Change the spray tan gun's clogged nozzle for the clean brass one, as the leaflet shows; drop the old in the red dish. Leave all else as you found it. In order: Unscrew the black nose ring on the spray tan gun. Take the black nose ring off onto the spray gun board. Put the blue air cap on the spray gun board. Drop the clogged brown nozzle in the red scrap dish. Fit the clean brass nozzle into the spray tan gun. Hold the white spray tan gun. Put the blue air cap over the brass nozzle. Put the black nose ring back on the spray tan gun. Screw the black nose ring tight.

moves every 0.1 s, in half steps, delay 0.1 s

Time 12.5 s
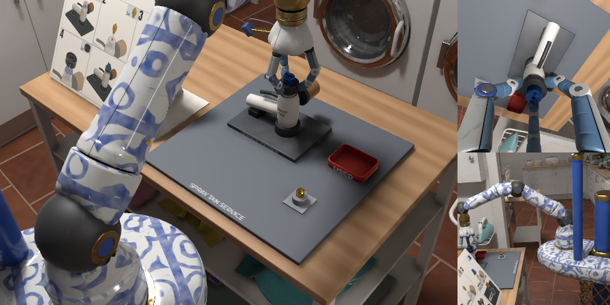C543 R526676489500600500570500571038t500473647i525514646m478513646e484594423

R499498502500388500500
R497500501499388502500
R497500501499388502500
R497500501499390502500
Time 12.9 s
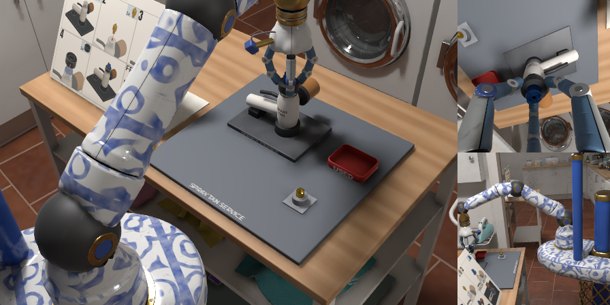C543 R526676490500600500498500600038t500473647i525514647m478513646e487595421

R497500501500388500500
R498500499500388500500
R498498499500388500500
R498500499500388500500i488487494m509497497
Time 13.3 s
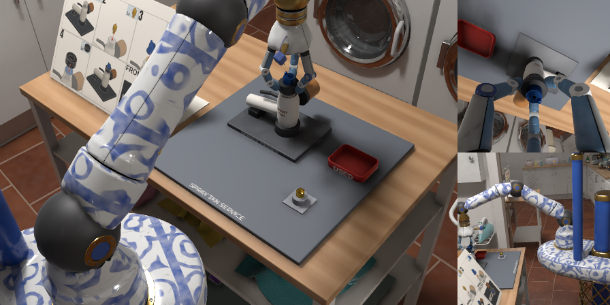C543 R526676490500600500426500568038t500473647i525514647m478513646e491596419

R499500497500388500500
R499500497500388500500
R501500498500390500500
R501500498500390500500
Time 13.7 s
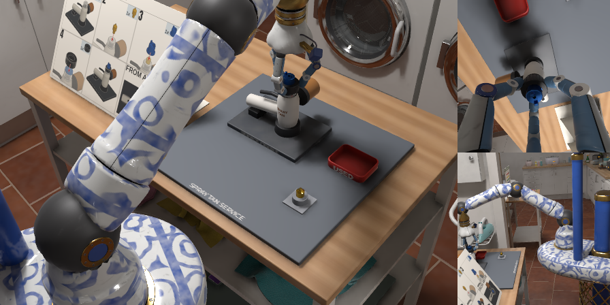C543 R525676490500600500401500484038t500473647i525514647m478513646e495598416

R501500498500388500500
R503500499500388500500
R503500499500396500500
R504500497500432500500
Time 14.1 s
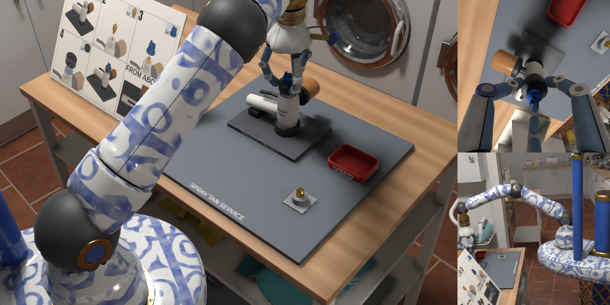C543 R525676490500600500434500424038t500473646i525514647m478514646e498600415

hold
Rm508496497
R504500500
hold
Rt501512495
Rt500509497i490491496m506497498
Rt500503499i497497499m502499499
Rt500499500i501500500m499500500
Rt500498500m499500500
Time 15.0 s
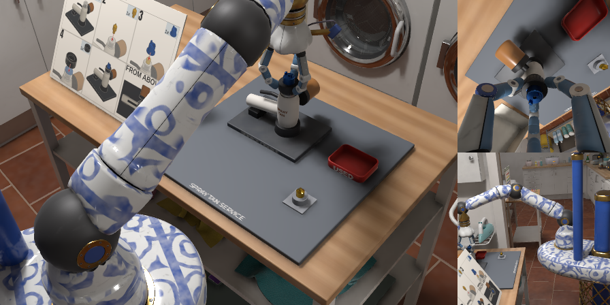C543 R525676490500600499452500413039t500473646i525515647m477514646e499601414

R503500499t500498500i502500500m499501500
Rt500497500i503501500m499501500
Rt500495500i504502500m497502500
Rm496502500
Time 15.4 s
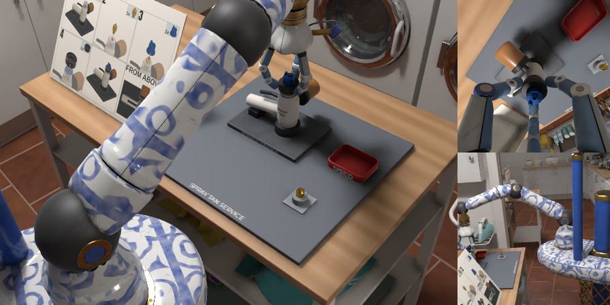C543 R526676490500600500451500413044t500471647i527515647m474515646e499601414

Rm496502500
Rm498501500
hold
hold
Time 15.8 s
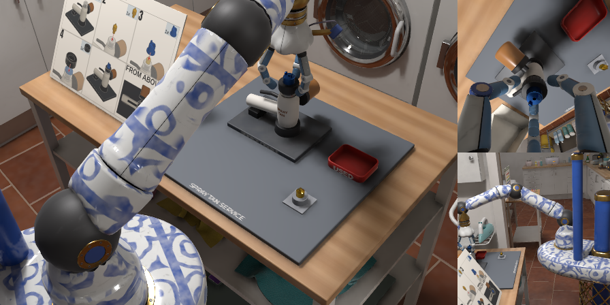C543 R526676490500600500451500413052t500466647i530517647m471517647e499601414

R500498500500506500500
R500498500500544500500
R498500499500586500500
R498500499500608500500
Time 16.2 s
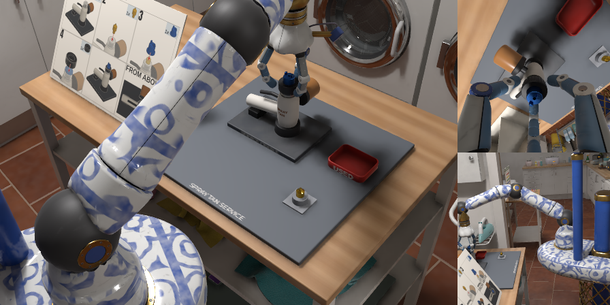C543 R526676490500600500434500425052t500466647i530517647m471517647e498600415

R500500500500610500500
R500500500500610500500
R500500500500612500500
R500500500498612499500
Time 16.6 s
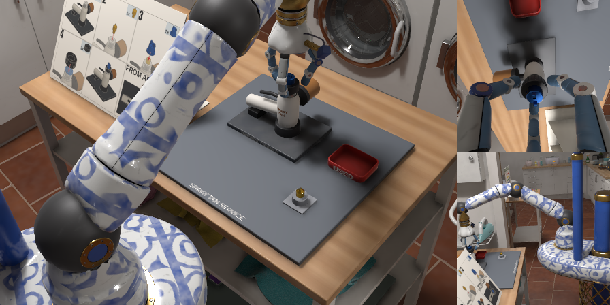C543 R526676490500600500400500494052t500466647i530517647m471517647e495598416

R501498498498612499500
R500498500501612498500
R500498500501612498500
R500500500500610500500
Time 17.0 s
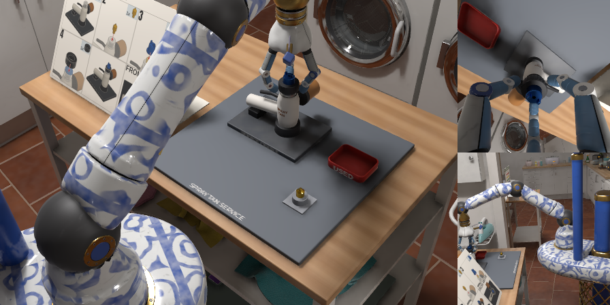C543 R526676490500600500434500575052t500466647i530517647m471517647e490596419

R500500500500610500500
R501500498500612500500
R499500497500612500500
R500500500500612500500
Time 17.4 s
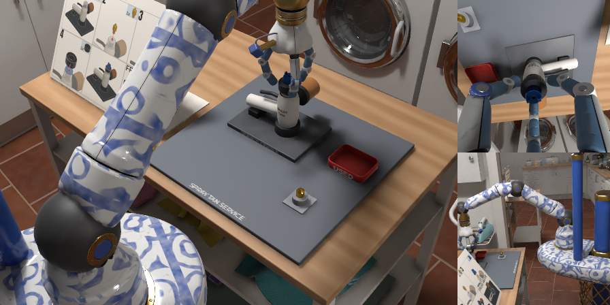C543 R526676490500600500508500600052t500466647i530517647m471517647e487594421

R500500500500612500500
R500500500500610500500
R498500499500610500500
R500498500500612500500
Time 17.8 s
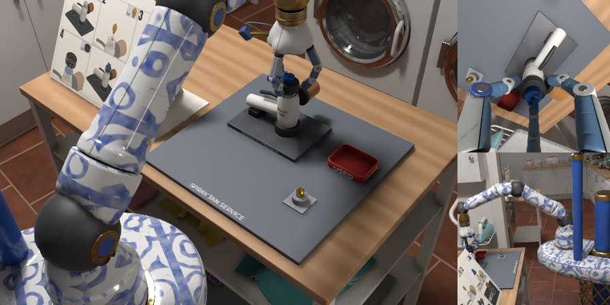C543 R526676490500600500571500571052t500466647i530517647m471517647e484594423

R500498500500612500500
R500500500500610500500
R501500498498610499500
R501500498498612499500
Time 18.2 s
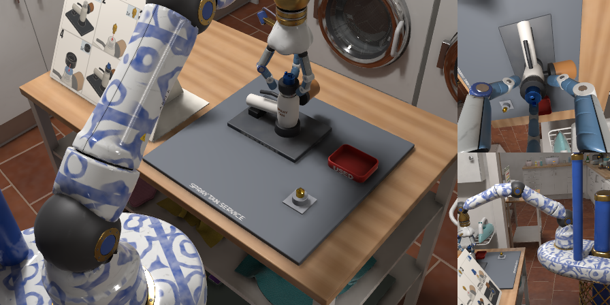C543 R526676490500600500599500489052t500466647i530517647m471517647e479594426

R500500500501612498500
R500500500501612498500
R498498499500612500500
R498500499500612500500
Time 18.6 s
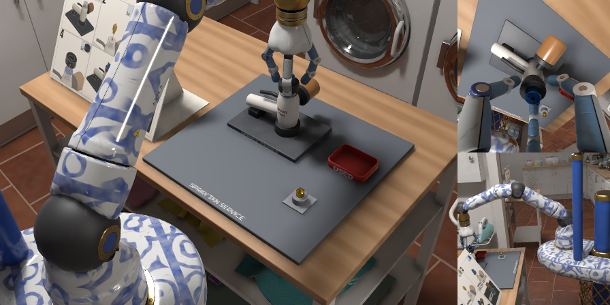C543 R526676490500600500568500427052t500466647i530517647m471517647e477595428

R500500500498610499500
R500500500498610499500
R500500500501612498500t500503500i497499500m502499500
R500500500501612498500t500505500i495498500m504497500
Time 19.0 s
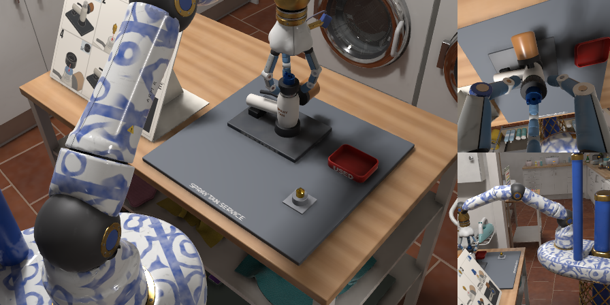C543 R526676490500600500485500401052t500467647i530517647m471517647e472596431

R500498500500604500500
R500500500498566499500t500505500i495497500m504497500
R500500500498526499500t500505500i495497500m504498500
R498500499500504500500t500505500i495497500m500501500
